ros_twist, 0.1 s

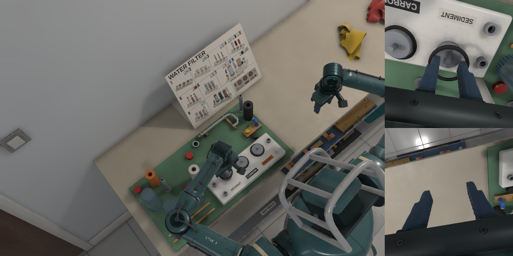R 360 -360 1064, 0 0 -100, 0 100 0, 53. L 451 67 916, 0 0 -100, 0 100 0, 28. Base. Camera -39 374 2393, 44 -20 -88, -62 -78 -13

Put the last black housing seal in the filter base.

right_twist: {linear: {x: 0.000, y: 0.000, z: 0.000}, angular: {x: 0.00, y: 0.00, z: 0.00}}
right_gripper: {position: 0.053}
left_twist: {linear: {x: 0.001, y: -0.001, z: -0.059}, angular: {x: 0.00, y: 0.00, z: 0.00}}
left_gripper: {position: 0.030}
cmd_vel: {linear: {x: 0.000, y: 0.000}, angular: {z: 0.00}}
